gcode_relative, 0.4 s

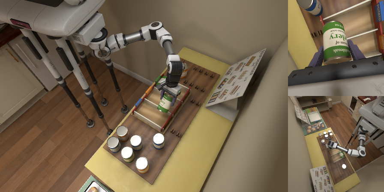R 741 -141 193, -4 -29 -96, -96 29 -5, 65. Base. Camera 905 -682 1093, -28 48 -83, 91 42 -6

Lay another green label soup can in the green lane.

G91 G1 X-2.7 Y84.3 Z-17.5 A-14.9 B5.0 C1.5 S55.1
